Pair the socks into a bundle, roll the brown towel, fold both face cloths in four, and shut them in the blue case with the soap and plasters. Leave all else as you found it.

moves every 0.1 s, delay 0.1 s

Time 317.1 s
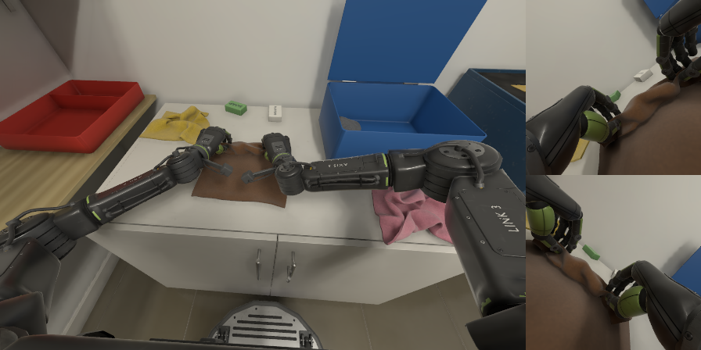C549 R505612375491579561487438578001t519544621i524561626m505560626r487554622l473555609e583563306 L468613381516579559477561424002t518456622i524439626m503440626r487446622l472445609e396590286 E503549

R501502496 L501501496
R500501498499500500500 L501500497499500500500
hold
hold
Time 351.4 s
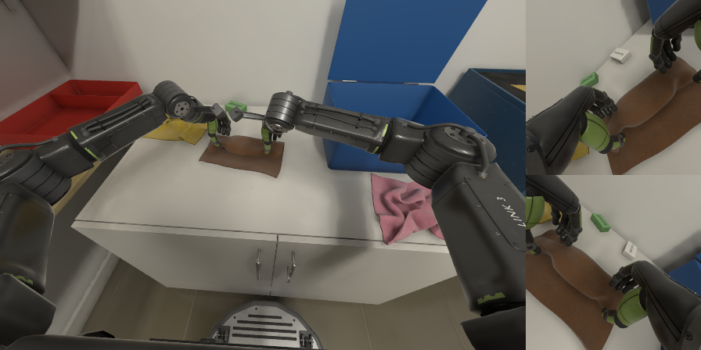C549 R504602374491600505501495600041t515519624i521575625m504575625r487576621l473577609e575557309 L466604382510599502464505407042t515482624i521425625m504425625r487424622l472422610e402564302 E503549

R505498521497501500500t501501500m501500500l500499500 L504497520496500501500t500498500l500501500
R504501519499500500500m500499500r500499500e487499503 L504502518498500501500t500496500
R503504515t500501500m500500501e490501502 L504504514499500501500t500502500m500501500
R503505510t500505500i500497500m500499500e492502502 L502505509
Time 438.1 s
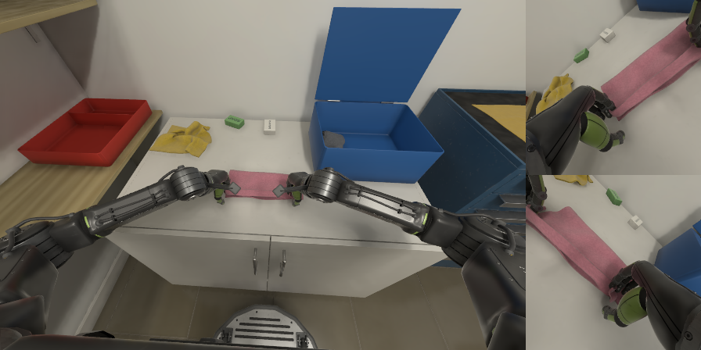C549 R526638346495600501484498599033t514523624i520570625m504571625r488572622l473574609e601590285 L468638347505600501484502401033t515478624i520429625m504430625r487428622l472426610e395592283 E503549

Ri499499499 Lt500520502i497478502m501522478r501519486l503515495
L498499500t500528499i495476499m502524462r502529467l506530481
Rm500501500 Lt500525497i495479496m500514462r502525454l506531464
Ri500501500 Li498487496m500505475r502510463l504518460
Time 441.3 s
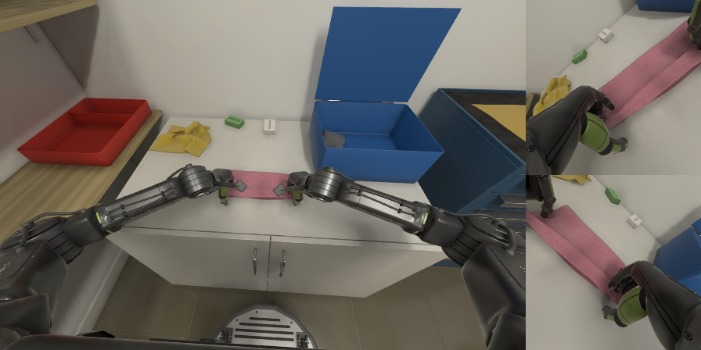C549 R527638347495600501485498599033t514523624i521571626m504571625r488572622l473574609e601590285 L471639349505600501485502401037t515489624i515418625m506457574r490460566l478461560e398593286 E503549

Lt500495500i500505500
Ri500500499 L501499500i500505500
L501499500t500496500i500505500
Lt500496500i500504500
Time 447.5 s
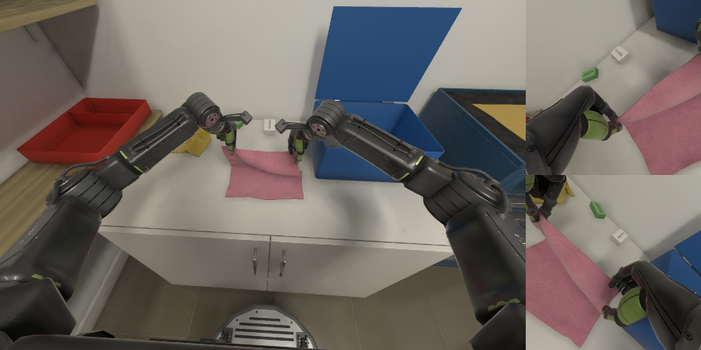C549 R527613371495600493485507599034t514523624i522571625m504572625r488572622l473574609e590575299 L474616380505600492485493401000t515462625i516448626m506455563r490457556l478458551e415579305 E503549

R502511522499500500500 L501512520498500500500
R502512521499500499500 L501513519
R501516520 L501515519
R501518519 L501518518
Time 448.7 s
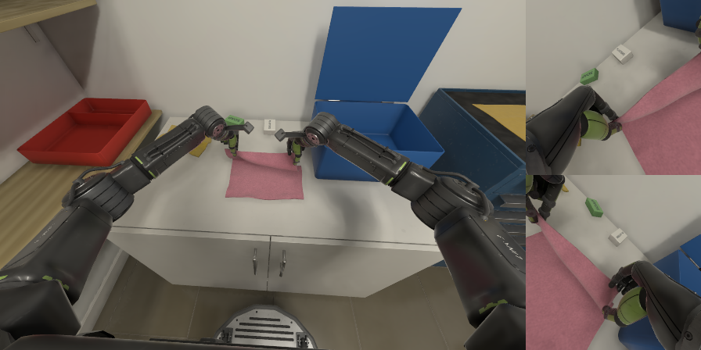C549 R528623378495600500485499599034t514523624i522571625m504572625r488572622l473574609e589580299 L474625386505600500485500401000t515462625i516448626m506455563r490457556l478458551e418584304 E503549

R498500473503500501500 L499501475507500500500
R499500473503500500500 L498500475507500500500e481506486
R499501474503500500500 L499500475507500500500
R498502475503500500500 L499500476507500500500
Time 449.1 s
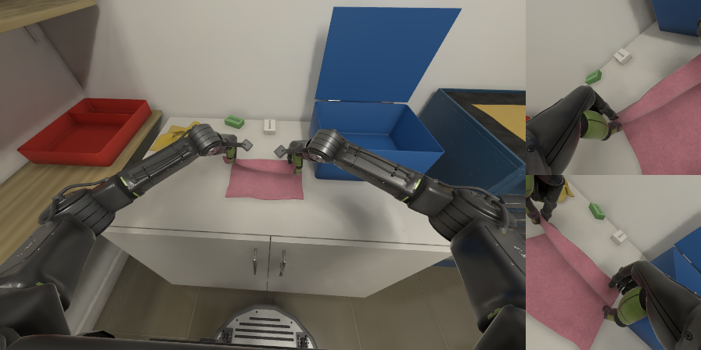C549 R527623366495600506485493599034t514523624i522571625m504572625r488572622l473574609e596583293 L474626376505599511485511402000t515462625i516448626m506455563r490457556l478458551e409588298 E503549

R499505476502500500500 L499504477507500500500
R499509477 L499508478507500500500
R499511479501499500500e507506491 L499510479506500500500
R499512481e506505492 L500510481506500500500
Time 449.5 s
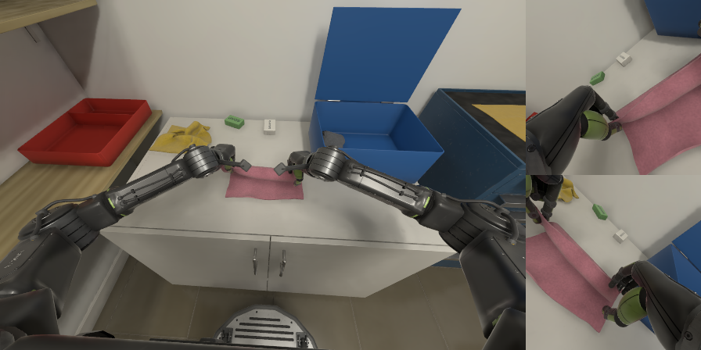C549 R527626357495599510485489598034t514523624i522571625m504572625r488572622l473574609e600586289 L473627367505598522485522404000t515462625i516448626m506455563r490457556l478458551e403592291 E503549

R500510486501500500500e504505494 L500509486505500500500
R499507490 L500507490503500500500
R499504494 L499503494
R500501497
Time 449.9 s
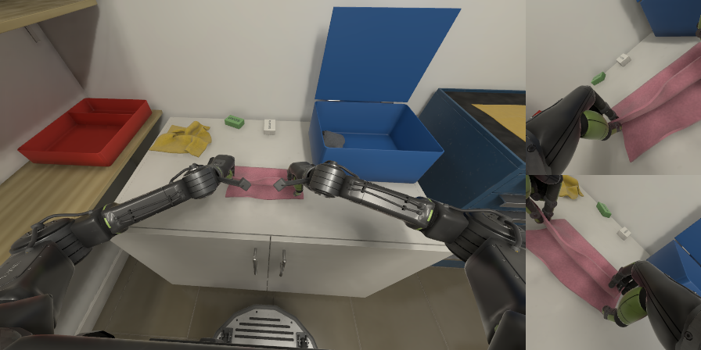C549 R526630351495599511485488598034t514523624i522571625m504572625r488572622l473574609e602588286 L473631361505596528485529405000t515462625i516448626m506455563r490457556l478458551e400595286 E503549

hold
hold
hold
hold
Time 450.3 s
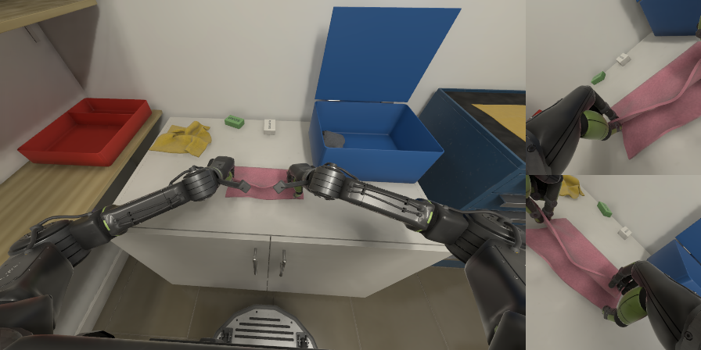C549 R526631350495599511485488598034t514523624i522571625m504572625r488572622l473574609e602588286 L473632360505596528485529405000t515462625i516448626m506455563r490457556l478458551e400596285 E503549

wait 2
R500499498t501498500i499501500m500501500r500502500l500501500 L500500498
R501500496t501496500i499504500m500504500r500504500l500504500
R501502495 L500501497501500500500
R501502494499500500500t500494500i500506500m501505500r500505500l500505500 L501502496
R501502493 L501502495501500500500
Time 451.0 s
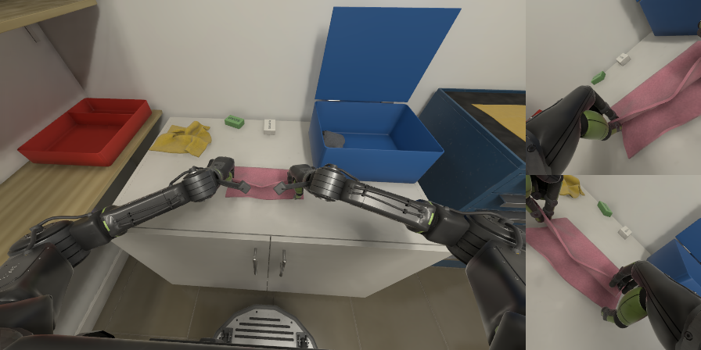C549 R527631349495599511485488598040t515519624i521575625m503575625r488575622l473577609e602589285 L473632360505596529485529405000t515462625i516448626m506455563r490457556l478458551e400596285 E503549

R502502493499500500500t500494500i500505500m500505500r500506500l500505500 L501502495
R502503493i500505501m500505500 L500503496501500500500
R501503493499500500500t500495500i500507501m500507500r500505500l500505500 L500502496
R501503492t500496500i500506500m500506500r500504500 L501502496
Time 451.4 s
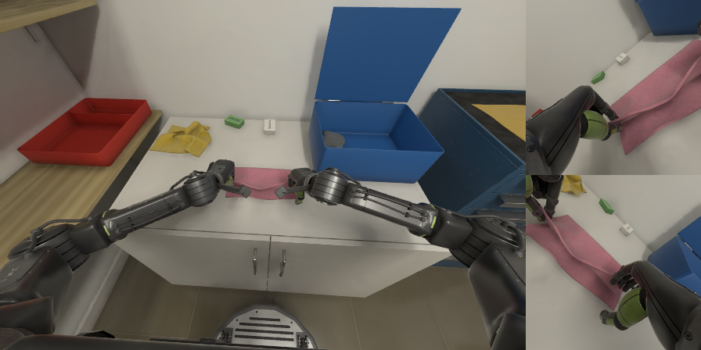C549 R527633347495599510485490598053t515513624i521581625m504581625r488581622l473583609e603589284 L473634358505595530485530406000t515462625i516448626m506455563r490457556l478458551e399597284 E503549

R501502492499500500500t500495501i500507500m500507500r500505500l500505500 L501502496501500500500
R501502493t500495501m500505500r500504500l500501500 L501502496
R501502494499500500500t500494500i500504500m500504500r500505500l500503499 L501502496
R502503493r500505500l500504499 L500503496501500500500
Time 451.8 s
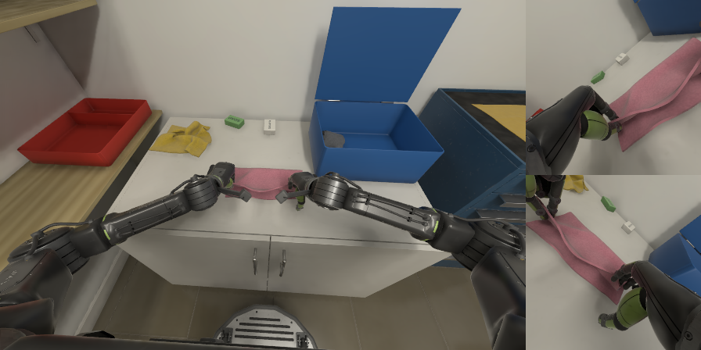C549 R528634344495600508485491598067t515507625i521589626m504589625r488587622l473588609e604590283 L473635357505595531485531406000t515462625i516448626m506455563r490457556l478458551e399598283 E503549

R502503493t500494500i500504500m500504500r500506500l500505498 L500502496
R501502493499500500500t500496500l500504499 L500502496
R500502493t500494500i500505500m500505500r500505500l499506498 L501502496
R501502494r500504500l500504499 L501503497501500500500
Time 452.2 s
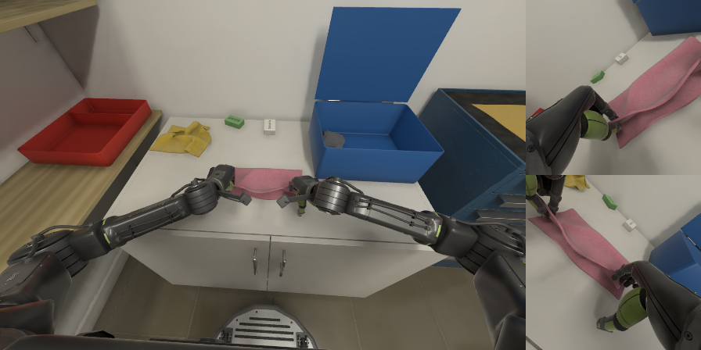C549 R528636341495600507485492599078t515501625i521593626m504593625r488593622l473593608e605591281 L473636356505595532485532406000t515462625i516448626m506455563r490457556l478458551e399599282 E503549

R501503494499500500500t500494500i500506500m500505500r500506500l500505498 L501502497
R501502494m500504500 L501502496
R501502493t500495500i500505500m500506500r500506500l499505498 L500502496
R501502494 L500502497
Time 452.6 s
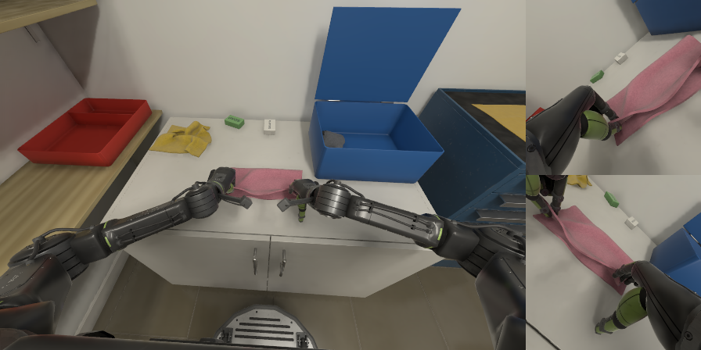C549 R529637339495600506485494599091t515494625i521600626m504599625r488600622l473599605e605591280 L474638355505595532485533407000t515462625i516448626m506455563r490457556l478458551e399600281 E503549

R501502494499500500500t500496499i500504499m500505500r500505500l500504498 L500502497501500500500
R501502494 L501502497
R501502495t500497499i499503499m500503500r500503500l500502499 L501502497
R501501497
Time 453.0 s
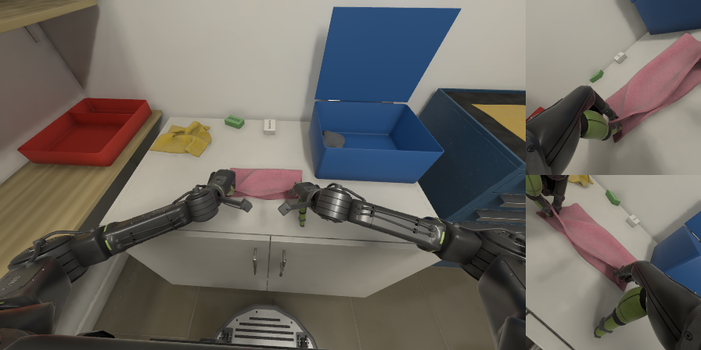C549 R529639336495600505485494599096t515490624i522604625m504605625r487606622l472604603e606592279 L474639354505594533485533407000t515462625i516448626m506455563r490457556l478458551e399601280 E503549

R500500497 L500500499
L500500499
hold
hold
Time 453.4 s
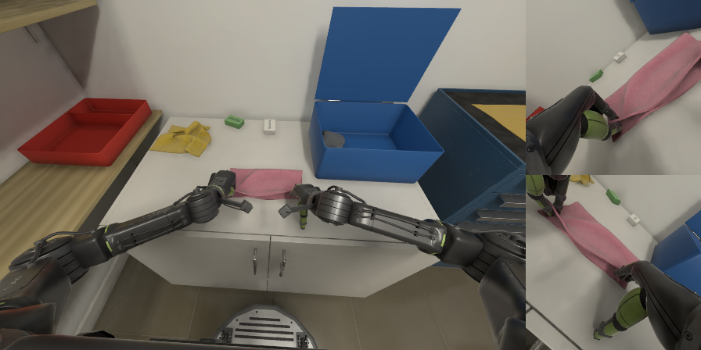C549 R529639335495600505485494599096t515488623i521606624m503607625r487607622l472604602e606592278 L474640353505594533485533407000t515462625i516448626m506455563r490457556l478458551e399601279 E503549

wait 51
Ri499500500m500493500r500498500
Ri497500500m500470495r500478501l501492504
Ri495500499m501446475r501445484l503464506
Rm502449459r502439458l507440486
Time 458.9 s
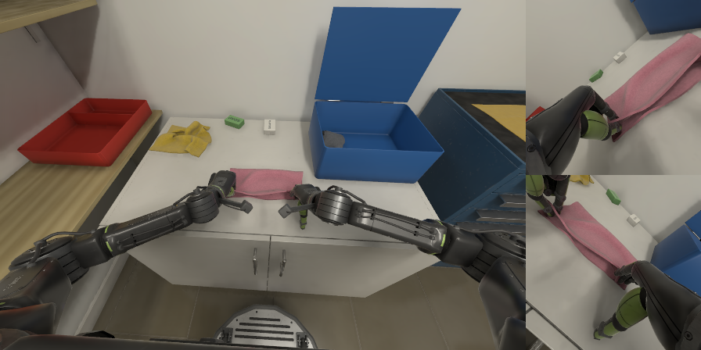C549 R529639336495600505485494599093t515488623i519606624m503585623r487592623l473599605e606592278 L474640353505594533485533407000t515462625i516448626m506455563r490457556l478458551e399601279 E503549

Rm504471458r502462450l506447457
Ri499500500r501488463l508476456
Rl501498474
Rm500500496r501500495l500500493
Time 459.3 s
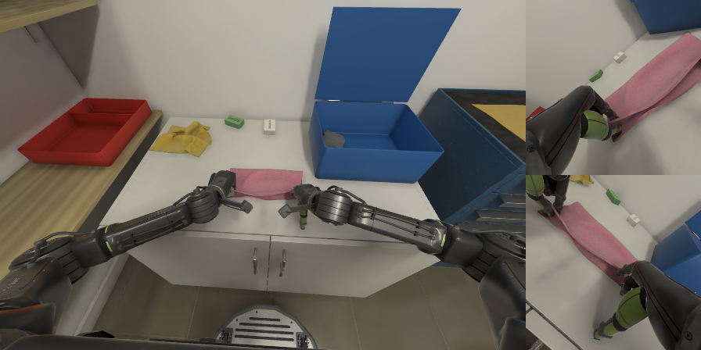C549 R529639336495600505485494599072t515487623i516606623m506544577r490540570l479538566e606592278 L474640353505594533485533407000t515462625i516448626m506455563r490457556l478458551e399601279 E503549

Rm500500498l500500498
Rr500500499l500500498
Rl500500498
Rl500500498
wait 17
R500498498
R500498496 L500498499t501485495i502512495m500500501r500500501l500500501
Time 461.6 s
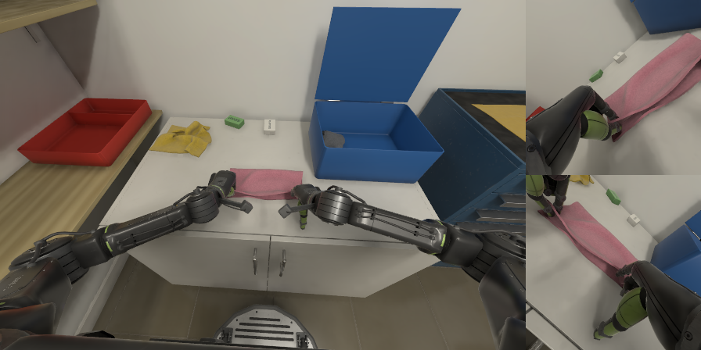C549 R529639336495600505485494599072t515488623i515605624m506544575r490540567l479539560e606592278 L474640353505594533485533407000t515462625i516448626m506455563r490457556l478458551e399601279 E503549

R500498494 Lt501494497i501504498m500501505r500503503l500500503
R500498492 L500497499t500500499i500498499m500501509r500503506l501502506
R500498492 L500497499t500508500i499490500m500501509r500501505l500502504e498496502
R500498492 L500497499t500506500i499494500r500500504l500501502
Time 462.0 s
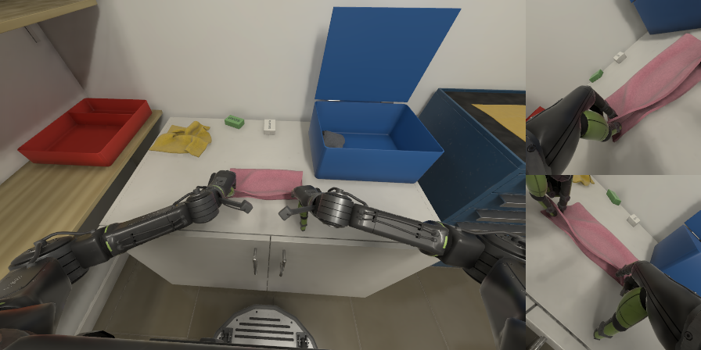C549 R529639333495600505485494599072t515488623i515605624m506544575r490540567l479539560e607592278 L474639353505594533485533407000t515461625i516445626m506456568r490460559l478459554e399601280 E503549

R500497492 L500497499t500511499i499489499r500500502l500500502
R501497493 L500497498t500505500i499496500m500500501r500500502
R502496493 L500495498t500508500i499492500r500500502
R502495493 L500495499499500500500t500506500r500500502l501500501
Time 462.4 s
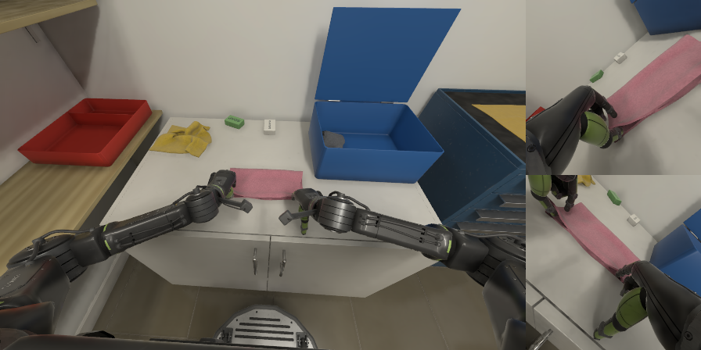C549 R529638331495600505485494599072t515488623i515605624m506544575r490540567l479539560e608592277 L474639353505594533485533407010t515471624i515435625m506456574r490460564l478460558e399600280 E503549

R502494494e504495500 L500496499t500506500i500494500r500500502
R502495495 L499497499499500500500l500500501
R502496497 L499497499t500503500i500497500l500501501
R501497498 Li500498500
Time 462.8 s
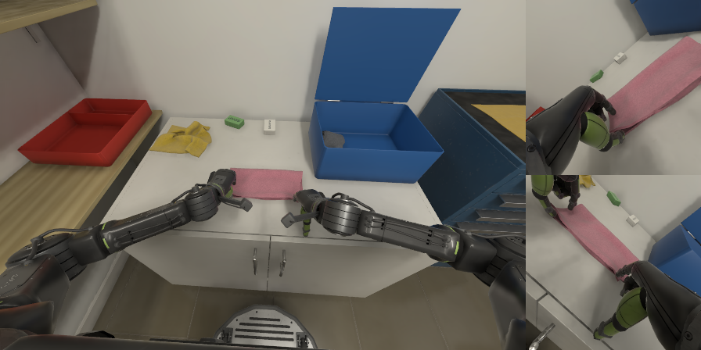C549 R530636328495600505485494599072t515488623i515605624m506544575r490540567l479539560e609591276 L474638353505595532485532406020t515478624i515429626m506456574r490460566l479460559e398599281 E503549

R500497498 L500498499
hold
hold
hold
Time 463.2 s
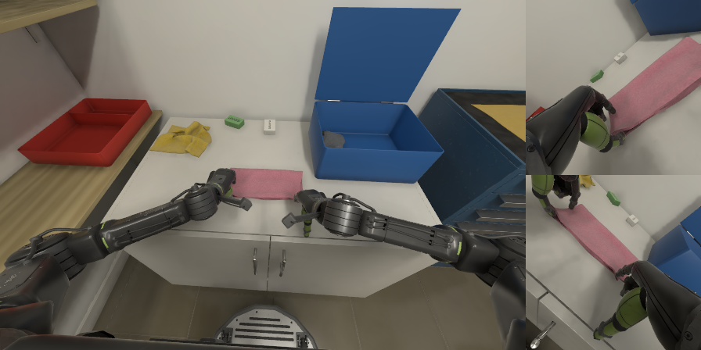C549 R530636328495600505485494599072t515488623i515605624m506544575r490540567l479539560e610591276 L474637353505595532485532406023t515479624i515427626m506456574r490460566l479461560e398599281 E503549

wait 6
R504495498 L499496500499501500500t501502500i500498500
R508491497501500500500 L498494501498502500500t501506500i500495500
R513487497503500500500 L497491502498504500500t500505500
R517485496504500501500 L497490501497505500500t500505500i500496500
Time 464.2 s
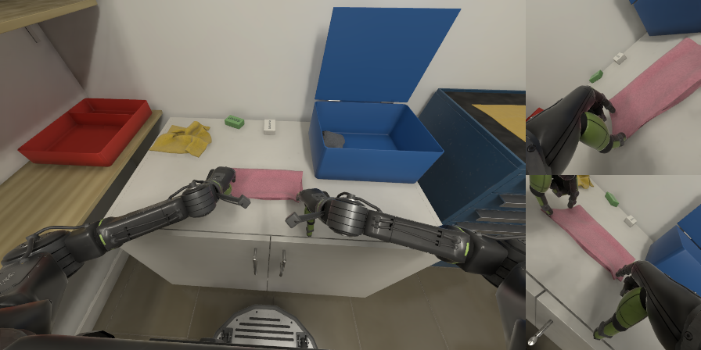C549 R533633327495600506485493599072t515488623i515605624m506544575r490540567l479539560e611590275 L473636353505595530483530406028t515483624i515424626m506456574r490460566l479461560e398598281 E503549

R521482496505500501500 L496487502496507500500t500505500i500495500
R523481496505500500500 L496487503496509500500t500505500i500495500
R526482498506500500500 L495488505496511501500t500506500i500493500
R528482499506500500500 L494489505495512501500t500505500
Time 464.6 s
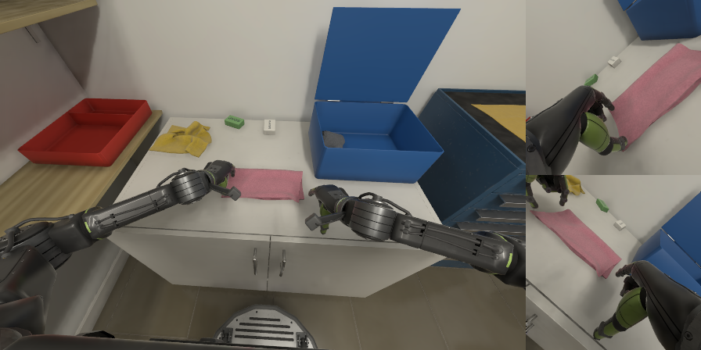C549 R542626326495599514485486598072t515488623i515605624m506544575r490540567l479539560e619584268 L472631354508597524472525407036t515489624i515418626m506456574r490460566l479461560e394592283 E503549

R531483500506500500500 L493489506495513501500t500507500i500493500
R532483500506500500500 L493489506496515501500
R531485500506500500500 L494489506496516501500t500506500i500494500
R528487500506500500500 L494491506496514501500t500506500i500495500
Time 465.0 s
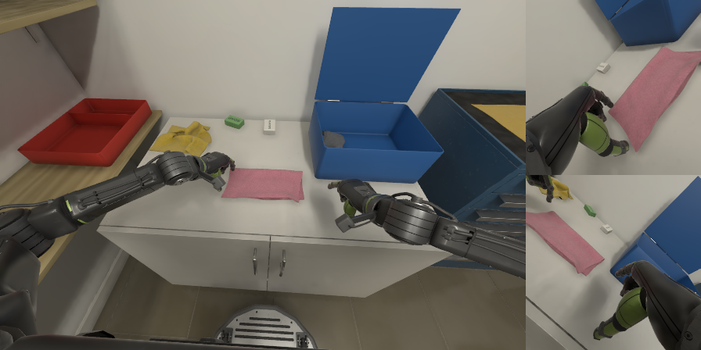C549 R555619327495597523485477596072t515488623i515605624m506544575r490540567l479539560e628574256 L469627357510598515453518414048t515496624i515410626m506456574r490460566l479461560e390584285 E503549

R523491500505500500500 L495493504497511501500t500504500
R516494500503500500500 L497495502498508501500
R508496500 L498497501
L499498500500502500500
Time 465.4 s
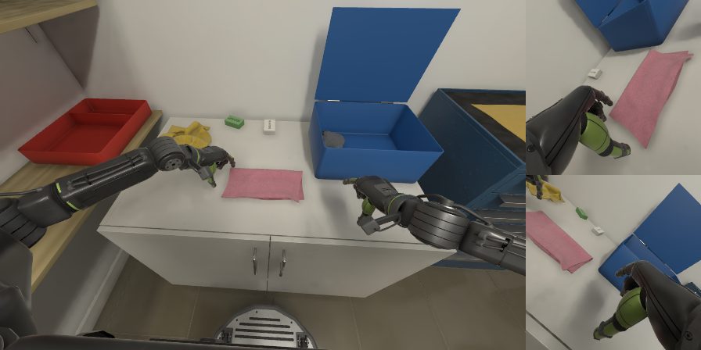C549 R564615328495596529485471594072t515488623i515605624m506544575r490540567l479539560e632567246 L467624359511599510441514421054t515501624i515406626m506456574r490460566l479461560e389578287 E503549

hold
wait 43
Lt500501500i500499500m500500502
Lt500504500i502496500m499499515r500501505l500500502
Lt500508500i504492499m498482538r499495531l502502517
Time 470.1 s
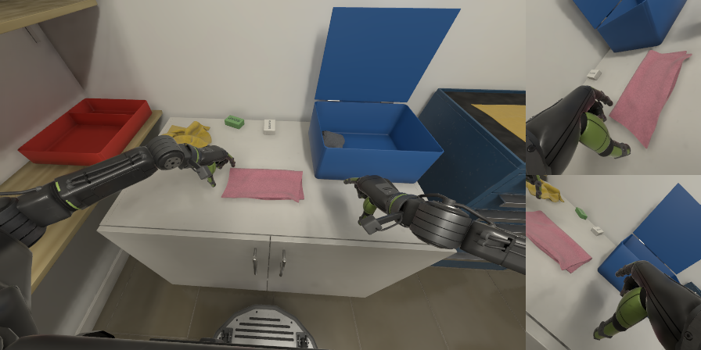C549 R564615328495596529485471595072t515488623i515605624m506544575r490540567l479539560e632566246 L467624359511599510440514421055t515501624i515405626m506457574r490460566l479461560e389578287 E503549

Lt500509499i505491499m498451546r496466553l498485542
Lt500507499i504493499m499442532r494444547l494450544
Lm500463511r498441522l492438523
Lm500482501r502470504l494455501
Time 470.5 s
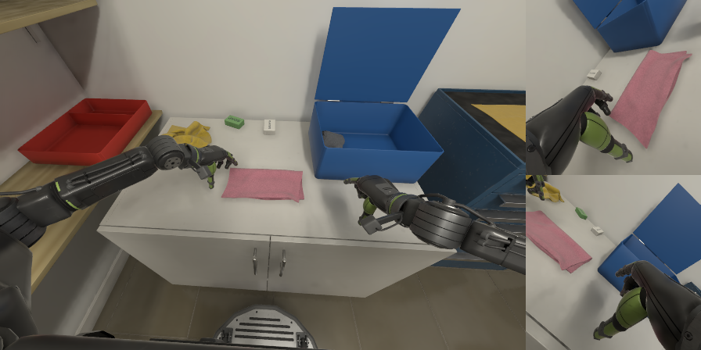C549 R564615328495596529485471595072t515488623i515605624m506544575r490540567l479539560e632566246 L467624359511599510440514421091t515511624i520395624m504414625r485430620l476445604e389578287 E503549

Lm500492500r502484497l500482495
Ll500493496
Ll501495497
hold
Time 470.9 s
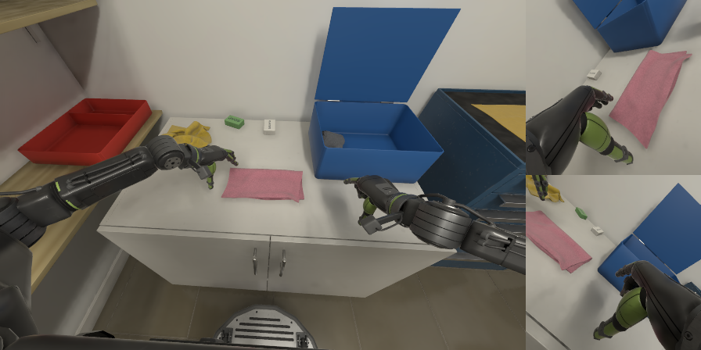C549 R564615328495596529485471595072t515488623i515605624m506544575r490540567l479539560e632566246 L467624359511599510440514421096t515512623i521396625m504395626r487394622l472399604e389578287 E503549

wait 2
Ll499498499
Lt500499501i500499500m500501500r500502500l499499500
L500499500500501500500
L500499501500503500500t500497501i500502501m500502500r500503500l500501501
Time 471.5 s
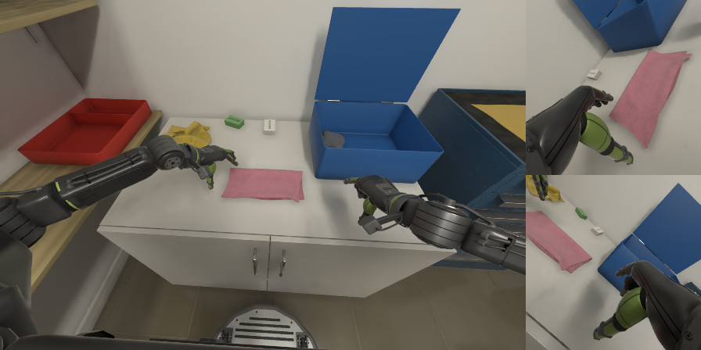C549 R564615328495596529485471595072t515488623i515605624m506544575r490540567l479539560e632566246 L467624359511599510440514421096t515512623i521395625m504394626r487393621l472396603e389578287 E503549

L501500501499505500500t500494502i500502501m500500499
L501500502499507501500t500496501m500501500r500502500e503495506
L502500503499509501500i500503500r500504500l500502501
L502500503499510501500t500496501i500501500m500502500r500505500l500503501
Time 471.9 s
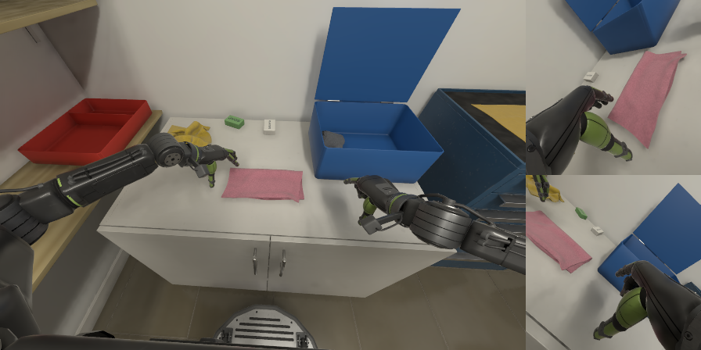C549 R564615328495596529485471595072t515488623i515605624m506544575r490540567l479539560e632566246 L467624360511599508434513426096t515507625i521397625m504395625r487397621l472398604e390577288 E503549

L502501502499511501500t500497500i500505500m500505500r500505500l500503502
L502501502499511501500i500505500m500507500r500505500l500503501
R500499499 L502502502499511501500t500499499r500504500
L503502502499511501500t500498499i500504500m500505500r500505500l500501501
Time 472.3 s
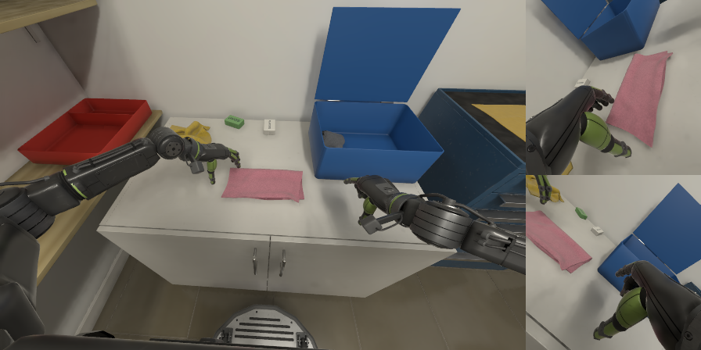C549 R564615328495596529485471595072t515488623i515605624m506544575r490540567l479539560e632566245 L468625361510599504423511437086t515503625i521403626m504401625r487403621l472404606e392576291 E503549

L503503502499511501500t500496500i500505500m500505500r500504500l500502501
L503503502500511501500t500495500i500505500m500505500r500505500l500505502
L503503501500511501500t500495500i500504500m500505500r500504500
L503503501499511501500t500495500i500505500m500505500r500505500l500505502
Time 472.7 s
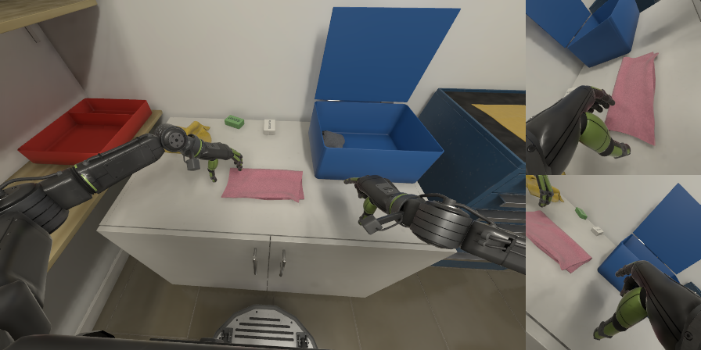C549 R564615328495596529485471595072t515488623i515605624m506544575r490540567l479539560e632566245 L470627363509600502414509450077t515500624i521409625m504407625r487409621l472407608e396577294 E503549

L503503501499511501500t500495500i500505500m500505500r500504500l500504501
L504504501500511501500t500495500i500505500m500505500r500505500l500505501
L504505501500511502500t500496500i500504500m500505500r500504500l500504500
L504505500500511502500t500496500i500505500m500505500r500505500l500504500
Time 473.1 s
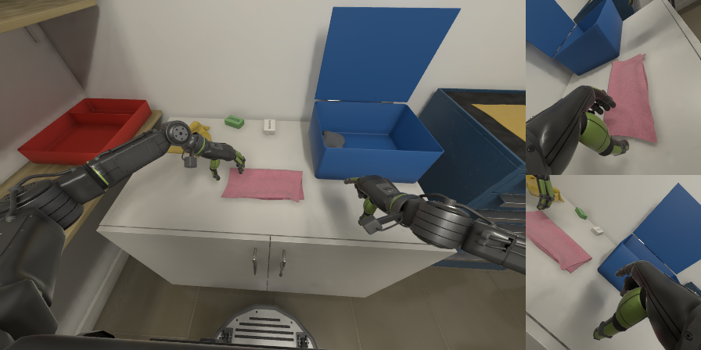C549 R564615328495596529485471595072t515488623i515605624m506544575r490540567l479539560e632566245 L471629363508600499406507465064t515493624i521415625m504413625r487414621l472413610e400579297 E503549

L504506500500512501500t500496500i500505500m500505500r500504500l500503500
L504507501500512501500t500496500i500505500m500505500r500505500l500504500
L505508500499512502500t500496500i500504500m500505500r500504500l500504500
L506508500500512502500t500496500i500505500m500505500r500505500
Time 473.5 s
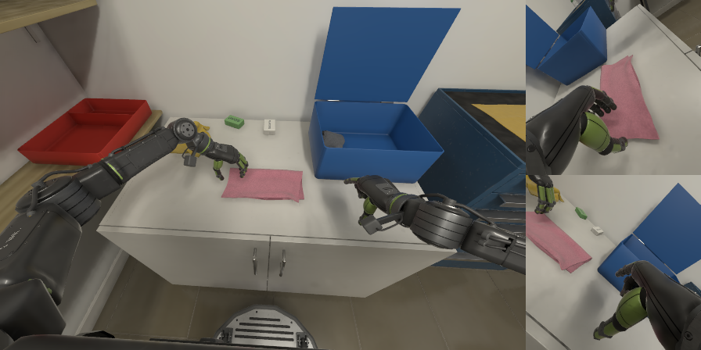C549 R564615328495596529485471595072t515488623i515605624m506544575r490540567l479539560e632566245 L473632364505600498402505482053t515489624i521421625m504420625r487420621l472418610e407580301 E503549

L505508500500511501500t500496500m500504500l500503500
L504508500500510501500t500496500i500503500m500504500r500503500l500504500
L503506500500508501500t500496500
L503504499500506501500t500499500m500501500
